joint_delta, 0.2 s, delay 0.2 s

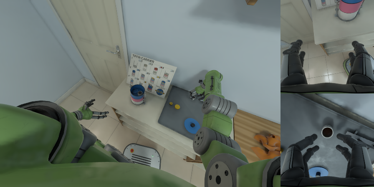R joints 17 41 35 6 31 -99 96, 636 -369 60, 0 0 -100, 13 -99 0, 51, tips 19 -33 147, 18 33 146, -18 33 147, -18 -33 146. L joints 73 -54 70 88 93 -126 44, 329 374 134, 69 -24 -68, -44 -89 -13, 126, tips 18 74 147, 18 -74 147, -18 -74 147, -18 74 147. Torso joints 750. Base. Camera 102 15 765, 55 12 -83, 21 -98 0

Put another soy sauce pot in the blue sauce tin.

R500528425513481546480501t499500499i500500500m500500499r500500500 L501499500501500499500500 B500500500
